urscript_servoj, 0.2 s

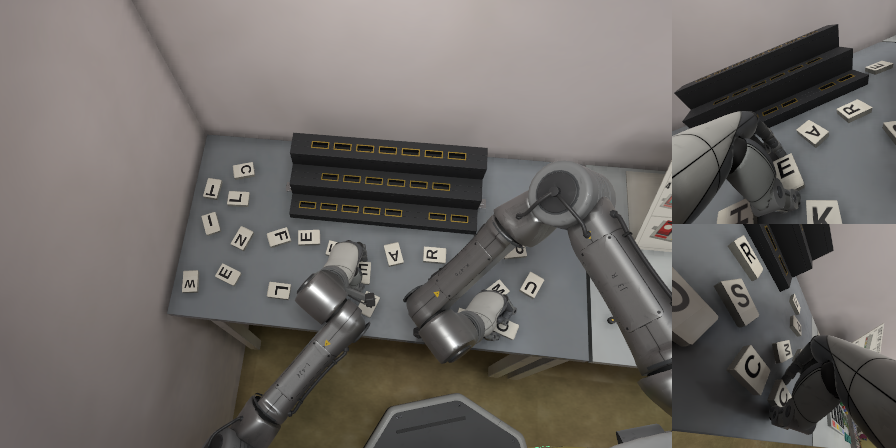R joints 86 13 -117 104 -104 97 -41, 363 -129 865, -32 -44 -84, 81 -59 0, 20, tips 15 26 134, 16 76 136, 7 47 80, -10 44 71. L joints 15 36 -41 120 24 -65 45, 537 129 867, -7 -25 -97, -96 29 0, 31, tips 13 -17 134, 16 -80 136, 7 -49 67, -11 -47 60. Torso joints 813. Base. Camera 198 185 2088, 35 -1 -94, -19 -98 -6
servoj([1.5036, 0.2324, -2.0505, 1.8211, -1.8094, 1.6862, -0.7089]) # right
rq_move(207) # right
set_thumb([0.015, 0.026, 0.134]) # right
set_index([0.016, 0.076, 0.136]) # right
set_middle([0.007, 0.047, 0.080]) # right
set_ring([-0.010, 0.044, 0.071]) # right
servoj([0.2618, 0.6267, -0.7088, 2.0880, 0.4259, -1.1408, 0.7771]) # left
rq_move(178) # left
set_thumb([0.013, -0.017, 0.134]) # left
set_index([0.016, -0.080, 0.136]) # left
set_middle([0.007, -0.049, 0.067]) # left
set_ring([-0.011, -0.047, 0.060]) # left
set_torso([0.813])
set_base([0.000, 0.000, 0.0000])

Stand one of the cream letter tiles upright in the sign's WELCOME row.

servoj([1.5010, 0.2277, -2.0540, 1.8196, -1.8150, 1.6840, -0.7120]) # right
rq_move(248) # right
set_thumb([0.016, 0.029, 0.134]) # right
set_index([0.017, 0.068, 0.135]) # right
servoj([0.2632, 0.6249, -0.7097, 2.0879, 0.4247, -1.1427, 0.7782]) # left
rq_move(177) # left
set_thumb([0.013, -0.016, 0.134]) # left
set_index([0.016, -0.081, 0.136]) # left
set_middle([0.007, -0.048, 0.068]) # left
set_base([0.000, 0.000, -0.0001])
